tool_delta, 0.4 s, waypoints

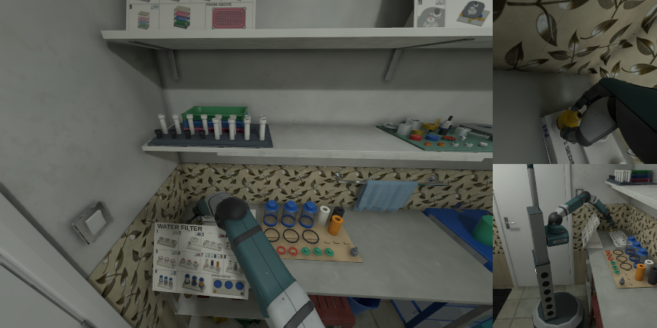R -275 776 661, 0 100 0, -55 0 83, 16, tips 14 25 124, 16 68 125, 6 44 72. Base. Camera 847, 0 50 86, 100 0 0

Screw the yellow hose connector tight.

R500499499500500500508t501494500i498505500m500500499 B500500500
